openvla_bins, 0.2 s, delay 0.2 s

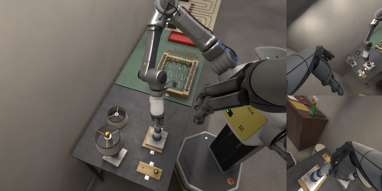R 81 123 977, 3 58 81, -4 81 -58, 26, tips 15 28 134, 26 70 135, 6 70 135, -11 47 60. L 151 38 277, 1 58 81, 89 37 -28, 104, tips 9 10 133, 25 -112 135, 6 -113 135, -11 -113 131. Base. Camera 1915, -1 -58 -82

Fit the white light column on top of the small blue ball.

128 128 128 128 128 127 60 128 119 130 129 133 129 128 131 129 128 128 128 128 128 128 128 128 128 255 128 128 128 128 128 128 128 128 128 128 128 128 128 128 128
